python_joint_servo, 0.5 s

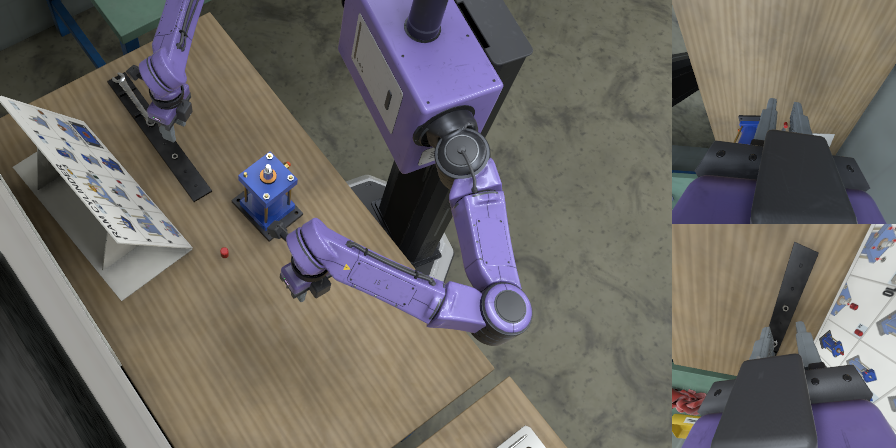R joints 82 44 89 99 -65 -102 -45, 507 -166 147, 0 0 -100, 74 67 0, 34. L joints 72 81 118 125 -44 -124 -173, 402 320 261, 0 0 -100, 98 17 0, 22. Torso joints 826. Base. Camera 667 755 1688, -24 -34 -91, -91 40 9
right.servo_j([1.431, 0.767, 1.559, 1.736, -1.127, -1.784, -0.778])
right.gripper.move(0.034)
left.servo_j([1.248, 1.405, 2.061, 2.185, -0.765, -2.164, -3.013])
left.gripper.move(0.022)
torso.move(0.826)
base.move(0.000, 0.000, 0.000)

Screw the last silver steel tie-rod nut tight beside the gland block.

right.servo_j([1.245, 0.716, 1.533, 1.604, -1.364, -1.582, -0.915])
left.servo_j([1.245, 1.407, 2.060, 2.186, -0.770, -2.159, -3.016])
torso.move(0.827)
